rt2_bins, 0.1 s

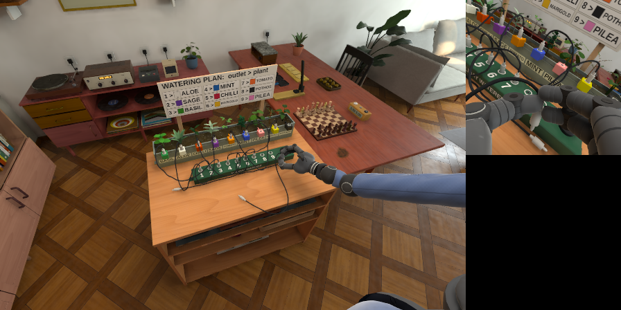R 842 -374 135, 83 49 -28, 56 -74 38, 0, tips 0 -12 159, 15 3 160, -15 8 161. Base. Camera 135 -21 920, 68 -9 -73, -14 -99 -1

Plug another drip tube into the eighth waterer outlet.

0 141 139 125 135 124 127 255 128 128 128 128 128 128 128 128 128 128 128 128
